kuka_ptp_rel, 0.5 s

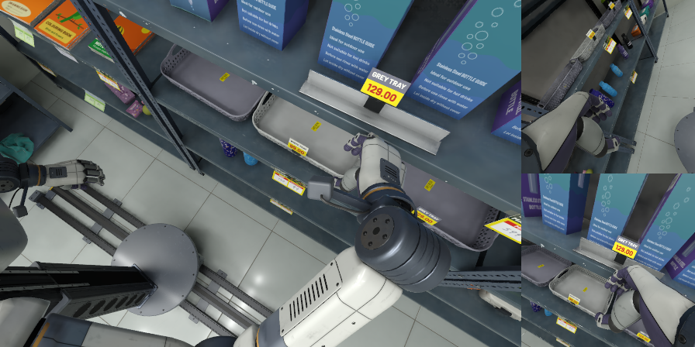R joints 32 55 5 86 80 -80 -7, 576 -453 1299, 12 36 -93, 96 19 19, 50, tips 15 14 124, 21 79 126, 4 80 125, -12 80 122, -27 82 109. L joints -52 19 -14 124 9 -28 -19, 197 141 915, 12 0 -99, -82 56 -10, 41, tips 15 -19 124, 21 -75 126, 4 -74 125, -12 -75 122, -27 -77 109. Torso joints 941. Base. Camera 345 -461 1767, 25 23 -94, 64 -77 -2

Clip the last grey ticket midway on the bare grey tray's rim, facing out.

R: PTP_REL {A1 25.64, A2 -3.03, A3 -11.26, A4 -14.48, A5 -4.74, A6 -4.97, A7 -1.57}
R: GRIP(50.3)
L: PTP_REL {A1 -0.06, A2 -0.01, A3 0.00, A4 0.01, A5 -0.03, A6 0.06, A7 -0.01}
L: GRIP(40.5)
